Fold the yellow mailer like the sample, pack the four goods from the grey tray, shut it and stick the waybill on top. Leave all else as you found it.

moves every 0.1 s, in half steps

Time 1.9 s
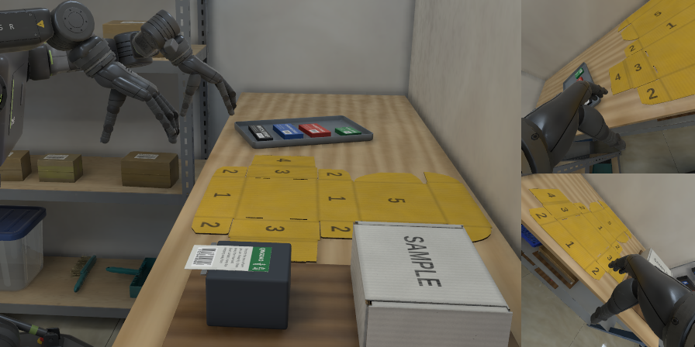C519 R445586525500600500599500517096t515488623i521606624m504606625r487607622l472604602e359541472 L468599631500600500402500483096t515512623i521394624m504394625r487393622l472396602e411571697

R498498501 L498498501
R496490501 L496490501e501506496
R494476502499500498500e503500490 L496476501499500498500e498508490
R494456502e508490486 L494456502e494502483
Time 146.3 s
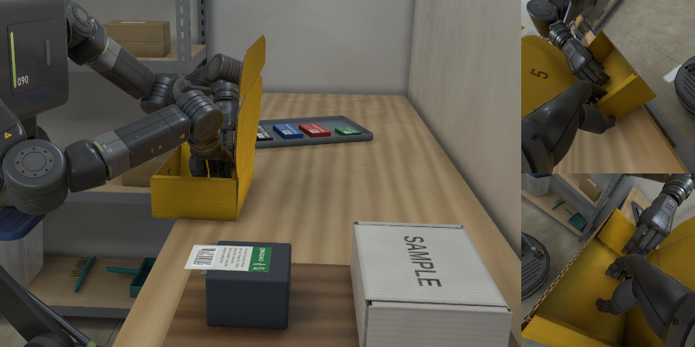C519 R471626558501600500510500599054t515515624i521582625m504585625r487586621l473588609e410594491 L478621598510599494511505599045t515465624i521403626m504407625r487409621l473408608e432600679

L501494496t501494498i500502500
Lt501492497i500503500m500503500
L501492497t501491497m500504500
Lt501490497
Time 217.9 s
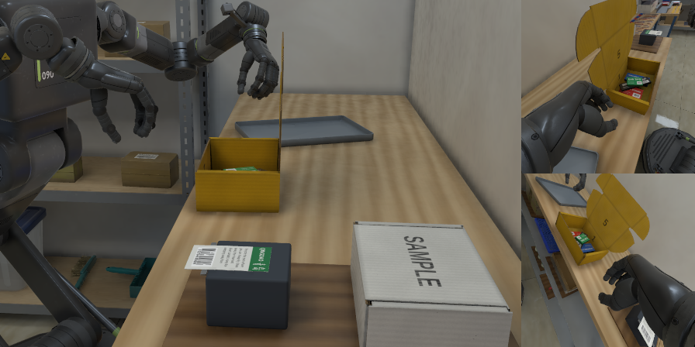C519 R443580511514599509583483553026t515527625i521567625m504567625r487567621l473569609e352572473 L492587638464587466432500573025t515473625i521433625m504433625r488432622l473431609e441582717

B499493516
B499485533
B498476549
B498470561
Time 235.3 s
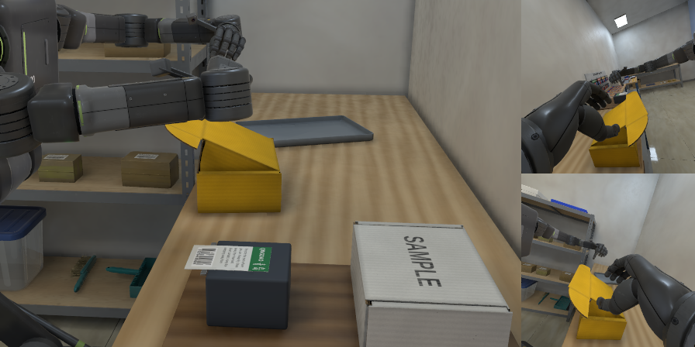C519 R476569523471565570524434571045t515517624i521577625m504577625r487578621l473580609e413560457 L472569628477565428470566569046t515484624i521423625m504423625r488423622l473420609e408559709

L498498501
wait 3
R500498500 L500500500
R500498500
hold
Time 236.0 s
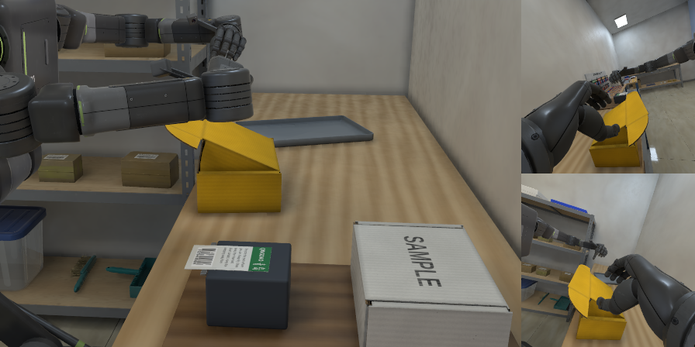C519 R477569523471565570524434571045t515517624i521577625m504577625r487578621l473580609e413560457 L472569628477565428470566569046t515484624i521423625m504423625r488423622l473420609e408559709

hold
hold
R487510535499500498500t500494500i500506500m500506500r500506500l500505500 L489510466501500497500t500506500i500494500m500494500r500494500l500494500
R474524567501500496500t500492500i500508500m500508500r500508500l500508500 L479522431501500496500t500508500i500492500m500492500r500492500l500495500
R461538580501500491500 L467538416501502491500
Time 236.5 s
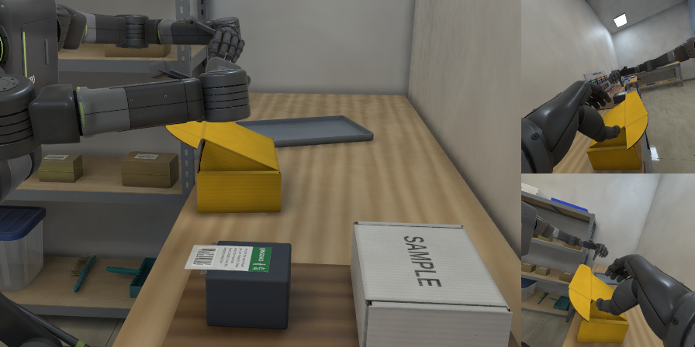C519 R475571529471566570523434572054t515513624i521582625m504582625r487583621l472585610e413561457 L471571622478566428471566570055t515488624i521418625m504418625r488418622l473416609e409560709

R459544564500500487500t500496500r500503500 L463544433500500487500l500498500
R457554539500500483500 L459554458500500483500t500501500l500498500
R456560520501500478500 L458560477501500478500l500498500
R459564504502500476500 L461564491500500477500
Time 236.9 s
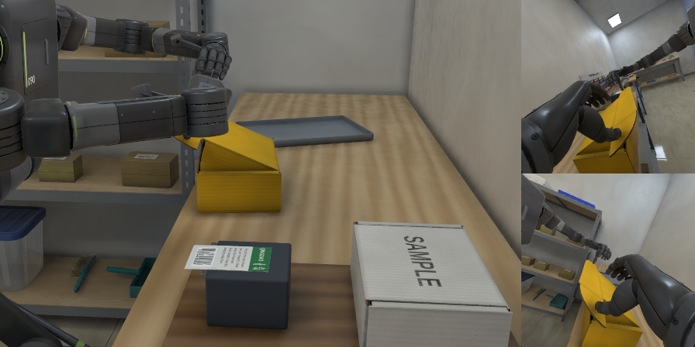C519 R467581538478568570516432571061t515509624i521585625m504585625r487586621l473588609e408565455 L464581613484568429478568570061t515491624i521415625m504415625r488415622l473413609e407563709

R462564501503500473500 L463564499499500473500l500499500
R470566498506500475500 L470564500497500474500
R476564498507500474500 L475562503494498472500
R482562496511500477500t500499500 L480562503493498475500e479516506
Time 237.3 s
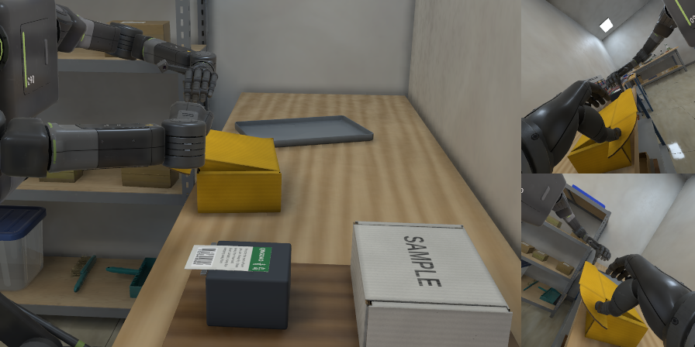C519 R462593538490569572504428569061t515509624i521585625m504585625r487586621l473588609e401570453 L459593612496569427490572569061t515491624i521415625m504415625r488415622l473412609e402567710

R483560495512502481500 L485562506490498478500
R490562495519502487500 L491564503483500487500t500501500
R495564498526500495500 L496564501475502494500
R499564509530500500500 L499564492470502498500
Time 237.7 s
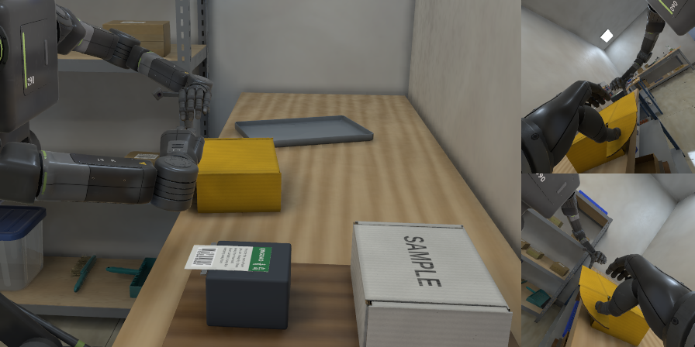C519 R460605537497560580497420560061t515510624i521585625m504585625r487586621l473588609e399577454 L457605613503561420497580560060t515490624i521415625m504415625r488415622l473412609e400573710

R501560521530500502500 L501560480470500498500
R502550533525500499500 L503550467475500496500t500503500
R503540537516500498500t500498500 L506538464483500495500
R503522526508500497500t500498500 L507520472
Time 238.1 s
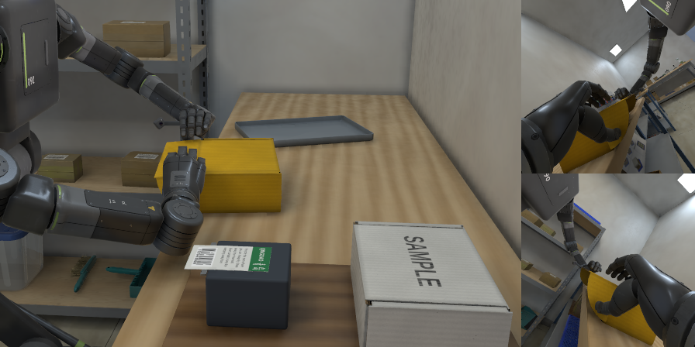C519 R460614542497546589497411546061t515509624i521585625m504585625r487586621l473588609e401588460 L458614608504546412499589546061t515492624i521415625m504415625r488415622l473412609e402585703

hold
hold
Rt500499500
hold
hold
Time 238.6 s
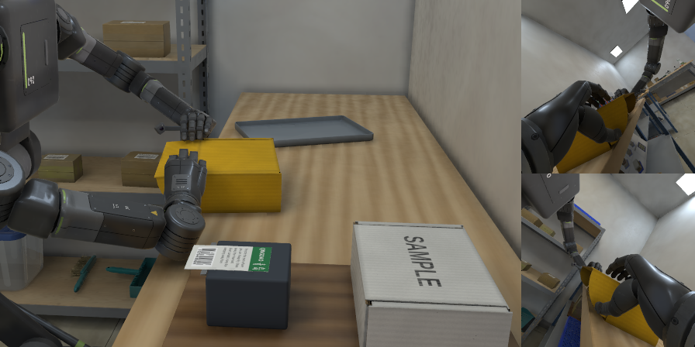C519 R461616544497545589497411545062t515508624i521585625m504585625r487586621l473588609e402589462 L458615606504546411500589546062t515492624i521415625m504415625r488415622l473412609e403587702

Lt501500500
hold
R501498502 L500500500t500499500
Rt500501500
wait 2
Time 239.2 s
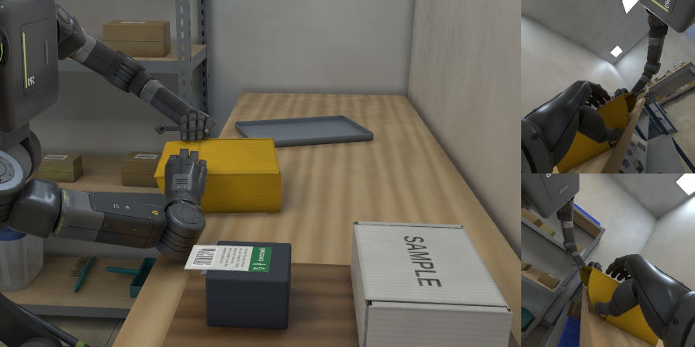C519 R461615544497545589497411545062t516508624i521585625m504585625r487586621l473588609e402589462 L458616606504546411500589546061t516492624i521415625m504415625r488415622l473412609e403587702

R501500502502500493500 L501500497500500494500
R501502504502500487500t499501500 L502502495500500487500
R503506503502500476500 L505504496500500477500t499499500
R505506502502500470500 L506506498499500468500
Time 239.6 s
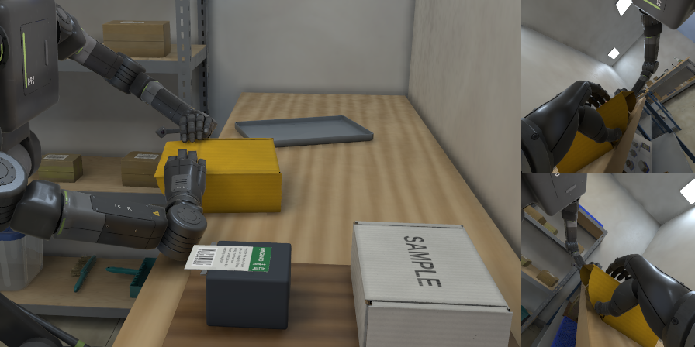C519 R462616544502545589487411545062t515508624i521585625m504585625r487586621l473588609e402590462 L459616606509545411508588546061t516492624i521415625m504415625r488415622l473412609e403588701

R505508502500500466500 L504506501500500466500
R504506501501500468500t499501500 L504506501501500468500t499499500
R504506501500500472500 L504504501501500474500
R503504501501500480500i500498501 L504504499501500480500i500501501
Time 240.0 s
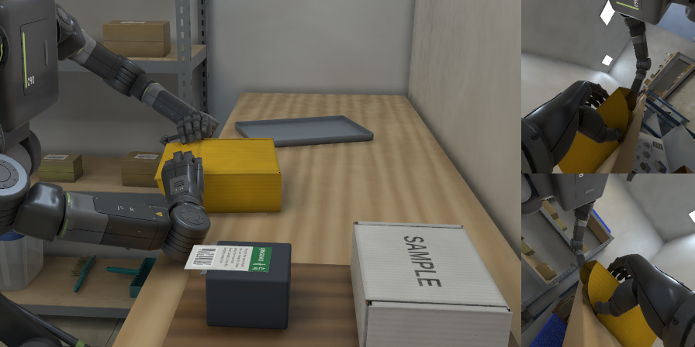C519 R463617544511543590470415544063t515509624i521588625m504586625r487586621l473588609e403591464 L460617606518543411526585546062t515491624i521413625m504415625r488415622l473412609e403589700

R501504504500500489500i500497501 L503504497500500489500t499500500
R500502506i500496501m500499501e504496501 L501502496i500503501
R501502508i500495501 L502502493i499504500
R501502508i500494500 L501502491502500499500i499505500
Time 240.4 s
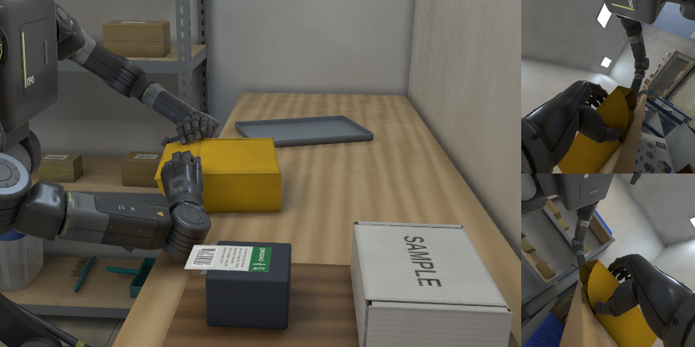C519 R463617545512542590468416543064t515508624i521588626m504585626r487586621l473588609e403591464 L461617605519542411529584546063t515492624i521413625m504415625r488415622l473412609e404590700

R500504511t499501500i500494500 L501502491i500505500
R500504513t500504500i500499500m500499500r500496500l500496500 L500502489i500505500
R500504513t500509500i500498500m500498499 L502502489i501506500
R500504513 L502502487t499498501
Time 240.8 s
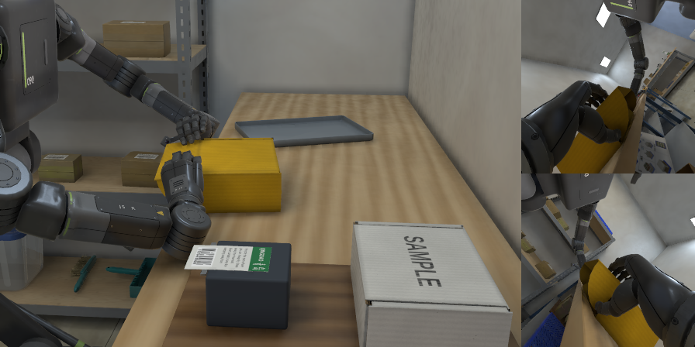C519 R463617546512542590468416544063t515509624i521588625m504585625r487582621l473584609e403591464 L460617605519543412529584547064t515494624i521414625m504415625r488415622l473412609e404590700

Lt499497501
Lt499496501
Lt500495500i500504500m500501500r500504500l500505500
Rt501507500i500498500 Lt501491500i500505500m500502500r500506500l500506500
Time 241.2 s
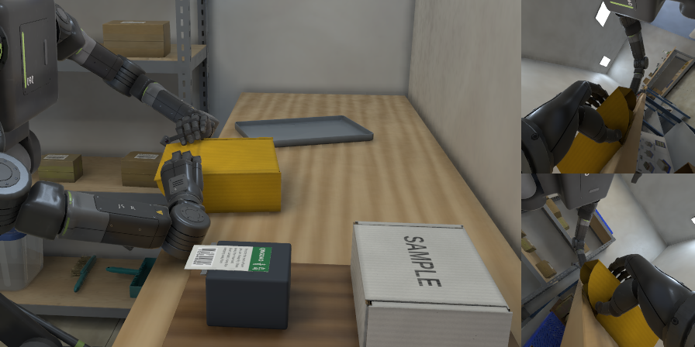C519 R463617546512542590468416544063t515509624i521588625m504585625r487582621l473584609e403591464 L460617605520543412529583547064t515494624i521415625m504415625r488417622l473415609e404589700

Rt501506500 Lr500505500
R502502506t501505500m500499500 L502504493i500505500
R501502502i500498500 L501504497
R502502495499500498500t500504500i501499500 L501504504497500499500
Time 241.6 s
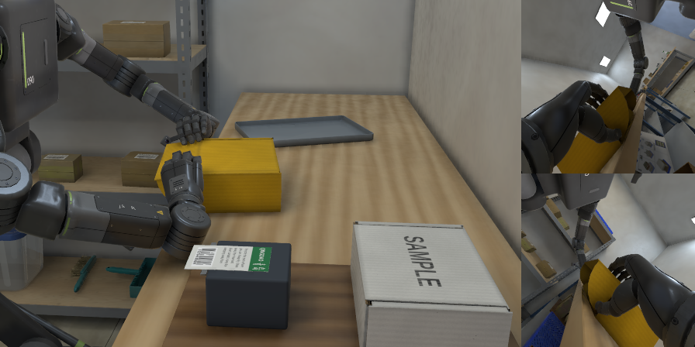C519 R463617546512542590467416544063t515509624i520589625m504585625r487582621l473584609e403591464 L461617605519543412529583547062t515492624i521413625m504416625r488420622l473418609e404589700

R502502489501500496500 L501504508498500494500
R503504486500500487500t500502500 L502506512500500489500
R503504486498500482500i500498501m500498500 L502506512504500482500
R502504489493502475500t500499500 L504506511508496476500t500499500i500506501m500501500
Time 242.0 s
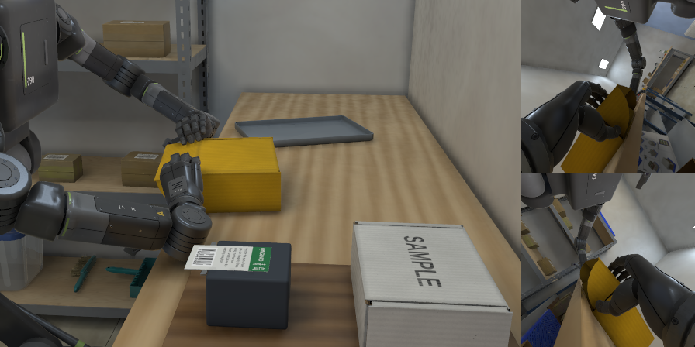C519 R464618544516542590460420544064t515511624i521592625m504587625r487582621l473584609e403591464 L461617606523542412536580548058t516487625i521411625m504415626r488420622l473418609e403590700

R503502490487506471500t500497500i500493500m500498500r500504500l500504500 L504504511515492471500t499502500i500506501
R504502494487508475500i500490500 L505504509514492476500t499504500
Ri500488500m500497500 L505502507t498504500i500507500m500502500
Ri500487500m500496500 L503504503504498494500t500503500m500501500r500494500l500496500
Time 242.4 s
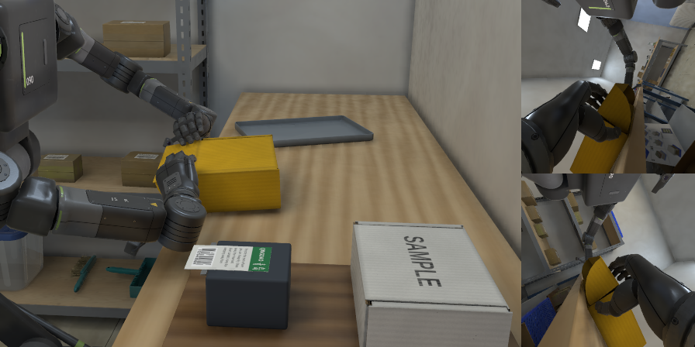C519 R464617543525544586451428550066t515509624i521593625m504587625r487586621l473588609e401589462 L461617608532544416544572554063t515490625i520408625m504414626r488420622l473418609e402587702

Ri500485500 Lt500502500i501509500
Ri500484500m500496500 Li501511500m501502499
R503506497499502503500i500483500 L503504503502500506500i501512500l500498500
R501504497502500523500i500482500m500496499 L499502503496502525500i501513500l500498500
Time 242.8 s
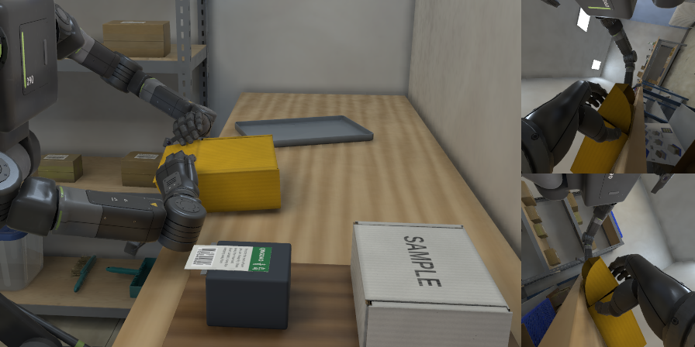C519 R464617543524543587452428550065t515509624i521591625m504586626r487586621l473588609e401589462 L461617607531544416543572554064t515491625i521409625m504414625r488414622l472413609e401587702

R499500496504498545500i500481500m500496499 L496498501491504546500i501514500m500502500
R497498497508496561500i500481500 L494496500488504560500i501514500m500502500
R495496498507496566500i500482499m500497500 L493494498487504564500i500513500m500501500
R492494503505498560500i500485499 L492492496490502559500m500499500
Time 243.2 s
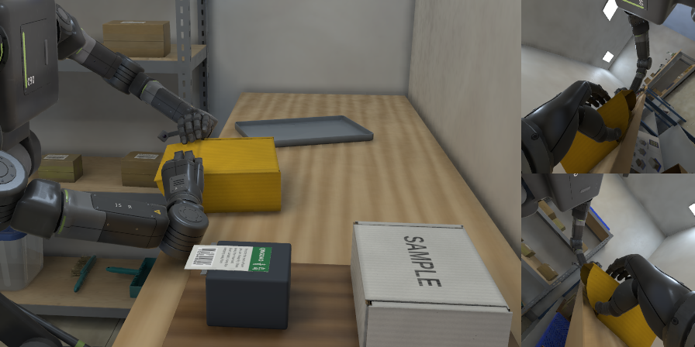C519 R462616544505545589481413545058t515509624i521581626m504582625r487586621l473588609e402589462 L459616607513545412515587547059t515491625i521419625m504416625r488414622l472412609e402588702

R493490505500500553500m500500501 L493490492493502551500
R494492502500500534500i500491499m500502500 L495492493499500532500i500504500
Ri500495499m500503500 Li500501500
Ri500498500 Li500498500
